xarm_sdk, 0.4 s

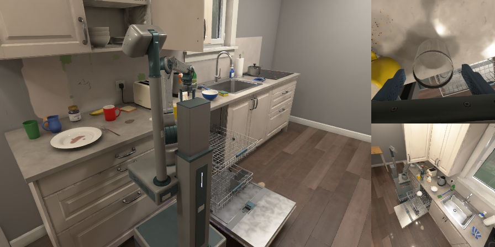R 345 -396 1022, 0 0 -100, -20 -98 0, 94. Base. Camera -805 620 1508, 69 -60 -40, -66 -75 -1
arm.set_servo_cartesian([345.2, -396.1, 1021.5, -179.8, 0.2, -11.3])
arm.set_gripper_position(724)
base.move(0.0, 0.0, 0.0)

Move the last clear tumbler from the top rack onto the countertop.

arm.set_servo_cartesian([279.8, -396.5, 1056.5, -174.9, -0.5, -12.2])
arm.set_gripper_position(700)
